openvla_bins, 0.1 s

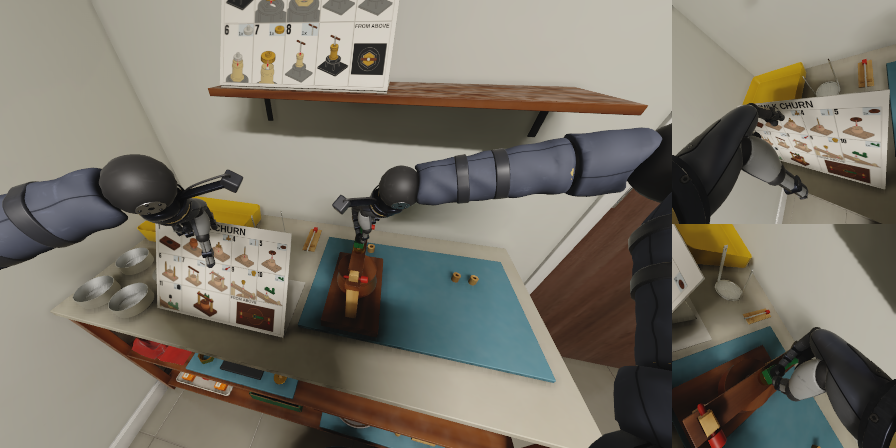R 65 29 582, 0 78 63, -31 -60 74, 5, tips 15 33 124, 16 62 125, 7 44 65, -10 41 58, -22 41 52. L -270 39 480, 0 78 63, 41 57 -71, 96, tips 15 13 123, 24 -106 124, 6 -106 125, -10 -40 66, -21 -39 59. Base. Camera 648, 0 -78 -63

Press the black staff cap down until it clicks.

128 128 128 129 128 128 0 128 128 128 128 128 128 128 129 127 128 128 128 128 128 128 128 128 128 128 128 128 255 128 128 128 128 128 128 128 128 128 128 128 128 128 128 128 128 128 128
